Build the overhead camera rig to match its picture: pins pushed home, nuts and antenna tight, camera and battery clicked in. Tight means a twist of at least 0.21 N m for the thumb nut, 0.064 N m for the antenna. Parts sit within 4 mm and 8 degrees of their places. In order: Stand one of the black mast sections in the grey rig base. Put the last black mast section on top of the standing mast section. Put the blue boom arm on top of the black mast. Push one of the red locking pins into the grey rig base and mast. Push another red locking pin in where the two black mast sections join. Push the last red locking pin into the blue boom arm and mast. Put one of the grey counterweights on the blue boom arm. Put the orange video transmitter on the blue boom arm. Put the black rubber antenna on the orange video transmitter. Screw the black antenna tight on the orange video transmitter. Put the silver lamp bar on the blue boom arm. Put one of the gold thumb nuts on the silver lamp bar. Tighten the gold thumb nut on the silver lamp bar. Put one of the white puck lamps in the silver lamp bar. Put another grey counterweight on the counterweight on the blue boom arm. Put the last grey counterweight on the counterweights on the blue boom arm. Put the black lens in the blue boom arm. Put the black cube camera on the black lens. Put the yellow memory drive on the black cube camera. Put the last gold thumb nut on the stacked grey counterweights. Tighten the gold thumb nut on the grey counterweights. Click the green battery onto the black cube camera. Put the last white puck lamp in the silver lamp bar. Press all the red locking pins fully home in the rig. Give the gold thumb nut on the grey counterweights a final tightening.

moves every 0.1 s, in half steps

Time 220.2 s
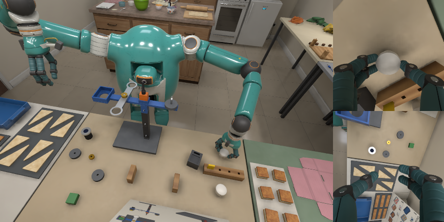C546 R393595373502598479507479403039t500472645i512527647m488527647e344571431 L580690355500600500565500424039t500529645i512473646m488473646e604611423

L498476501
L497448502
L490430513
L476422525
L461416541500498500500
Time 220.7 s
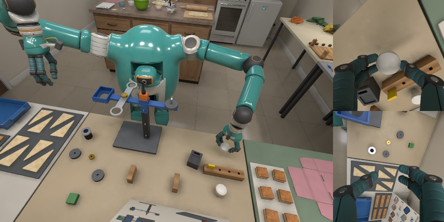C546 R393595373502598479507479403039t500472645i512527647m488527647e344571431 L577677358500600500565500424039t500529645i512473647m488474646e606604426

L448408554500496500500
L443406560e508448527
L441404561503498500500e504448522
L440404560503496500500
L438406561
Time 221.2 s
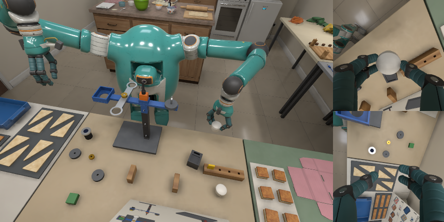C546 R393595373502598479507479403039t500472645i512527647m488527647e344570431 L562651373500600500567499426039t500529645i512473647m488474646e608591432

L441404561501496502500
L441404561
L438404561501498502500
L437404559501496502500
L433408557
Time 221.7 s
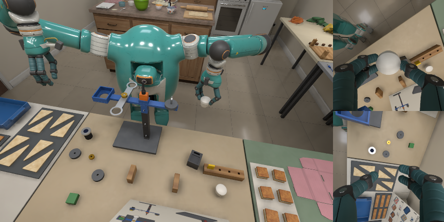C546 R393595373502598479507479403039t500472645i512527647m488527647e344570431 L545626390500600499569499428039t500529645i512473647m488474646e606582432

L425414556503498500500e466456458
L413422550503496500500
L401430544
L389442535501496502500
L382456526
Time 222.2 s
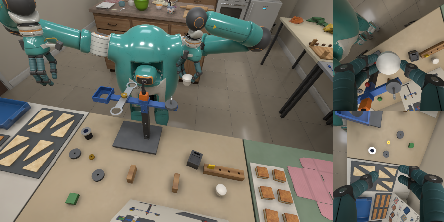C546 R393595373502598479507479403039t500472645i512527647m488527647e344571431 L521606403500600500571499430039t500529645i512473647m488474646e591570416

L374470519501498502500e391450424
L371482511501498502500e384454434
L372490506501496502500e382462446
L370496502e377470455
L370500502500498503500e375474466
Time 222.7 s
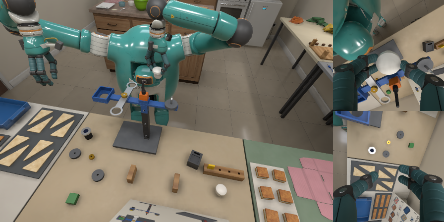C546 R393595373502598479507479403039t500472645i512527647m488527647e344570431 L487601406501600500573500432039t500529645i512473647m488474646e560558399

L371502501500498503500e378480476
L381512501500498503500e388490484
L400524500500498503500e406500491
L437538499
L476542498
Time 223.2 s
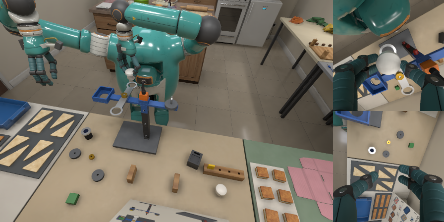C546 R393595373502598479507479403039t500472645i512527647m488527647e344571431 L459606406501600500574500433039t500529645i512473647m488474646e533556394

L499530498
hold
hold
hold
L502514499502500499500
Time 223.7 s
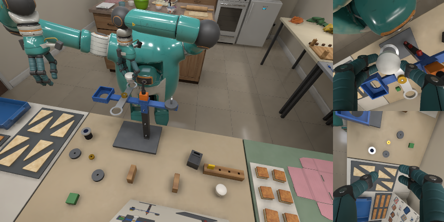C546 R393595373502598479507479403039t500472645i512527647m488527647e344571431 L459610406500600500574500433039t500529645i512473647m488474646e533558393

L503526498502500496500
L502530499
L500526500
L501526502
L501526502
